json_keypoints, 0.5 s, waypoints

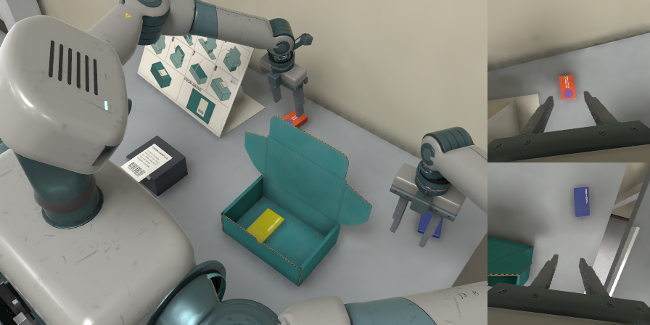R 602 -247 153, -1 0 -100, 12 -99 0, 53. L 802 237 97, 21 -2 -98, -8 -100 1, 76. Base. Camera -56 -373 1038, 49 45 -75, 67 -74 -1
{"right": {"points": [604.1, -247.2, 272.8, 598.0, -211.0, 152.8, 606.8, -283.7, 152.8]}, "left": {"points": [776.3, 240.2, 214.2, 798.0, 189.3, 97.3, 805.5, 285.4, 96.6]}, "base": [0.0, 0.0, 0.000]}

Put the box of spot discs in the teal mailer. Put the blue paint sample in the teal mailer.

{"right": {"points": [749.3, -245.1, 220.7, 738.6, -200.0, 100.6, 760.4, -290.9, 100.9]}, "left": {"points": [795.3, 238.9, 165.1, 821.4, 186.0, 49.1, 830.6, 285.9, 49.1]}, "base": [-0.2, 0.0, 0.000]}
